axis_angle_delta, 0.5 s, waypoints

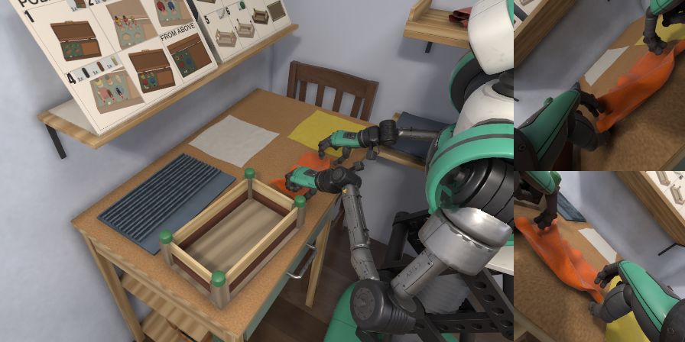R 399 -230 826, 33 -5 -94, 94 8 33, 36, tips 15 21 124, 24 72 125, 6 72 125, -10 40 66, -21 39 59. L 432 -29 822, 29 -3 -96, -90 34 -28, 35, tips 15 -22 124, 24 -72 125, 6 -72 125, -10 -40 66, -21 -39 59. Base. Camera 177 732 1585, 35 -67 -65, -89 -46 0

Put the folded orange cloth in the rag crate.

right position: 0.0 0.1 -0.3; gripper: 2.7; thumb: 0.0 0.4 0.0; index: 0.0 -0.4 0.0; middle: 0.0 -0.4 0.0; ring: 0.0 0.0 0.0; little: 0.1 0.0 0.0
left position: 0.1 0.0 -0.2; rotation: -0.53 0.69 0.49 0.1; gripper: 2.6; thumb: 0.0 -0.4 0.0; index: 0.0 0.4 0.0; middle: 0.0 0.5 0.0; ring: 0.0 0.0 0.0; little: 0.0 0.0 0.0
base: 0.0 0.0 0.0
